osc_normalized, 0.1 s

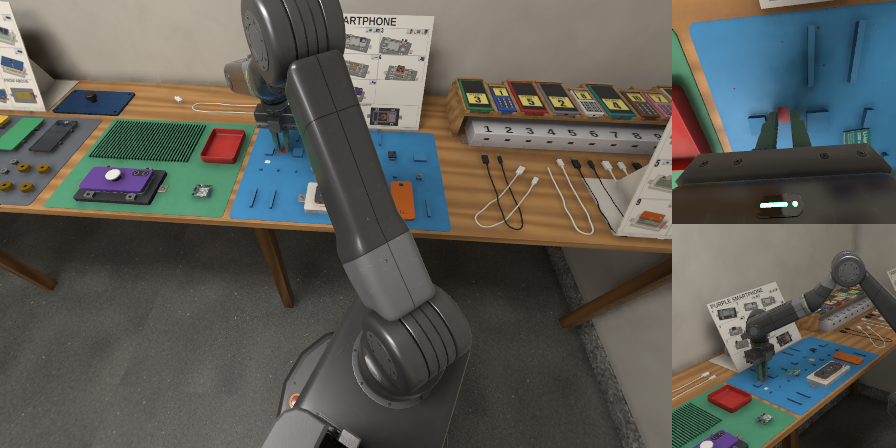R 423 520 19, 0 0 -100, 43 -90 0, 17. Base. Camera -106 39 597, 51 29 -81, 50 -87 0

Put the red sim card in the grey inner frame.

[0.000, 0.000, -0.019, 0.000, 0.000, 0.000, 0.70, 0.000, 0.000, 0.000]
